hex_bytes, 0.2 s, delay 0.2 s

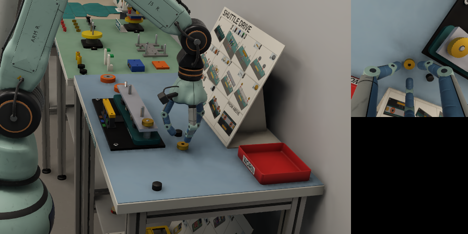R 68 590 1247, -1 100 0, -28 0 96, 40, tips 0 -28 146, 25 14 147, -24 14 146. Base. Camera 639, 3 40 91, 100 -8 0

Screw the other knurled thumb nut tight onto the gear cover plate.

7FE800841800800800B74800800800800800800800800800800800800
